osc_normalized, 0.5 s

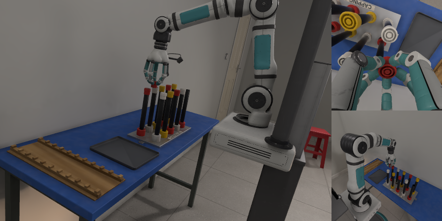R 509 63 297, 0 0 -100, 60 80 0, 25, tips 0 -19 145, 19 -6 145, 13 17 145, -13 17 145, -18 -6 145. Base. Camera -24 1056 475, 40 -88 -26, -88 -45 17

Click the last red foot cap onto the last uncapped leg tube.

[-0.117, -0.676, 0.098, 0.000, 0.000, 0.000, 0.87, 0.000, 0.000, 0.000, 0.000, 0.000, 0.000, 0.000, 0.000, 0.000, 0.000, 0.000, 0.000, 0.000, 0.000, 0.000, 0.000, 0.000, 0.000]
